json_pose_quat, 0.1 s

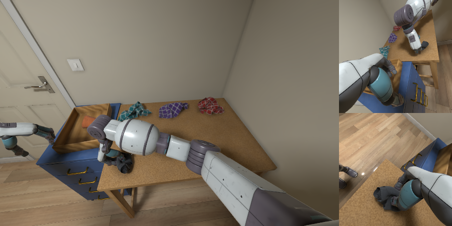R 547 224 848, 5 -53 -84, -9 84 -53, 10, tips 23 43 153, 30 73 154, 5 74 153. L 564 562 1002, -1 2 -100, -63 78 2, 74, tips 21 -11 153, 30 -105 155, 6 -105 155. Base. Head -6 41. Camera 166 -8 1506, 75 -8 -66, -10 -99 0
{"right": {"position": [0.547, 0.224, 0.848], "rotation": [0.009, -0.052, 0.959, -0.278], "gripper": 0.010, "thumb": [0.023, 0.043, 0.153], "index": [0.030, 0.073, 0.154], "middle": [0.005, 0.074, 0.153]}, "left": {"position": [0.564, 0.562, 1.002], "rotation": [0.001, 0.333, -0.943, -0.010], "gripper": 0.074, "thumb": [0.021, -0.011, 0.153], "index": [0.030, -0.105, 0.155], "middle": [0.006, -0.105, 0.155]}, "base": [0.000, 0.000, 0.000], "head": [-0.101, 0.720]}

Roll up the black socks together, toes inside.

{"right": {"position": [0.547, 0.230, 0.844], "rotation": [0.013, -0.054, 0.951, -0.304], "gripper": 0.000, "thumb": [0.025, 0.067, 0.144], "index": [0.029, 0.060, 0.149], "middle": [0.006, 0.068, 0.151]}, "left": {"position": [0.564, 0.561, 1.002], "rotation": [0.001, 0.333, -0.943, -0.009], "gripper": 0.075}}
